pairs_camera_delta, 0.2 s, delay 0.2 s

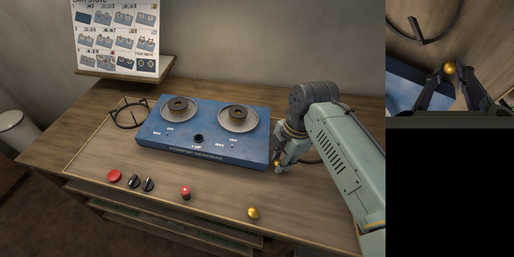R 266 101 568, 8 67 74, 23 71 -66, 28. Base. Camera 554, -8 -67 -74

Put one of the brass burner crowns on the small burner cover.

position x=-21 y=-62 z=-33 rotation rx=+0.0 ry=+0.1 rz=+0.0 grip=-10 | base forward=+0 left=+0 turn_left=+0.0
